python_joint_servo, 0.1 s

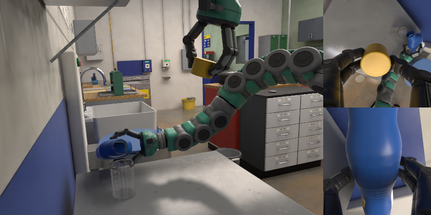R joints -8 18 29 21 113 16 -149, 908 -322 91, 97 22 -5, 12 -34 93, 56, tips 0 -38 145, 12 36 147, -12 33 146. L joints -14 10 -5 9 10 32 165, 643 -51 371, 28 -12 -95, 74 -60 30, 39, tips 0 28 144, 12 -29 146, -12 -29 146. Camera 737 493 384, 0 -98 -18, -100 0 -5
right.servo_j([-0.147, 0.313, 0.501, 0.366, 1.964, 0.282, -2.593])
right.gripper.move(0.056)
right.move_thumb(0.000, -0.038, 0.145)
right.move_index(0.012, 0.036, 0.147)
right.move_middle(-0.012, 0.033, 0.146)
left.servo_j([-0.237, 0.168, -0.095, 0.156, 0.183, 0.563, 2.879])
left.gripper.move(0.039)
left.move_thumb(0.000, 0.028, 0.144)
left.move_index(0.012, -0.029, 0.146)
left.move_middle(-0.012, -0.029, 0.146)

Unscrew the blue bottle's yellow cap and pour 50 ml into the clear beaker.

right.servo_j([-0.148, 0.313, 0.502, 0.366, 1.963, 0.283, -2.603])
right.gripper.move(0.041)
right.move_thumb(0.000, -0.001, 0.132)
right.move_index(0.012, 0.007, 0.139)
right.move_middle(-0.012, 0.006, 0.138)
left.gripper.move(0.025)
left.move_thumb(0.000, -0.006, 0.130)
left.move_index(0.012, -0.002, 0.137)
left.move_middle(-0.012, -0.001, 0.137)
